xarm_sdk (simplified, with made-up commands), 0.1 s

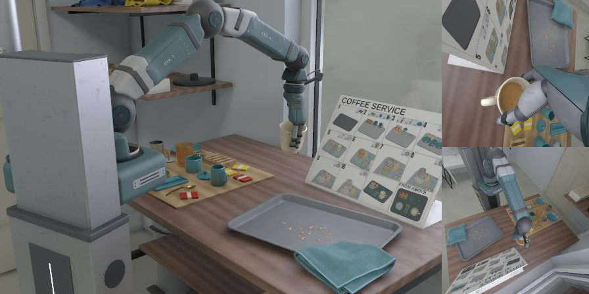R 653 -192 156, 42 38 -82, -69 -46 -56, 85, tips 16 -2 124, 21 99 126, 4 96 126. Base. Camera -769 -852 586, 80 53 -29, 54 -84 -2
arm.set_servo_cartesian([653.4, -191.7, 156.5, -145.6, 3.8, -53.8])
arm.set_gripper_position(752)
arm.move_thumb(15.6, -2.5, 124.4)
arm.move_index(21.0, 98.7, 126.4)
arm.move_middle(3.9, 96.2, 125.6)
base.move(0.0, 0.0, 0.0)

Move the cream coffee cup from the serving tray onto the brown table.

arm.set_servo_cartesian([663.4, -179.7, 157.5, -147.5, 4.4, -62.9])
arm.set_gripper_position(615)
arm.move_thumb(17.4, 36.4, 122.4)
arm.move_index(20.1, 86.6, 128.4)
arm.move_middle(4.0, 85.4, 125.2)
